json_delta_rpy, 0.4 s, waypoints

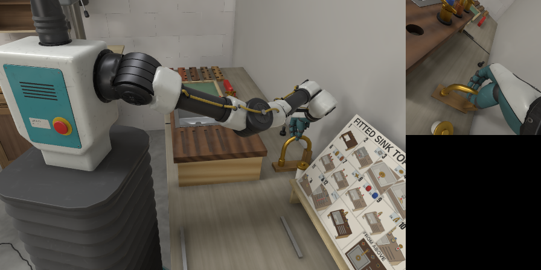R 453 -636 164, 0 0 -100, 94 34 0, 11, tips 15 35 124, 24 61 125, 6 62 125, -9 40 61, -21 40 56. Base. Camera -581 -465 786, 83 17 -54, 21 -98 1

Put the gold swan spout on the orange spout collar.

{"arm": {"position": {"x": -0.3, "y": 0.0, "z": 13.0}, "grip": 0.01, "thumb": {"thumb_x": 3.0, "thumb_y": 28.0, "thumb_z": -12.1}, "index": {"index_x": -2.5, "index_y": -14.6, "index_z": -5.8}, "middle": {"middle_x": -0.6, "middle_y": -14.9, "middle_z": -7.1}, "ring": {"ring_x": -0.5, "ring_y": 0.5, "ring_z": -3.4}, "little": {"little_x": 0.1, "little_y": 1.2, "little_z": -3.1}}, "base": {"forward": -0.1, "left": 0.0, "turn_left": 0.0}}
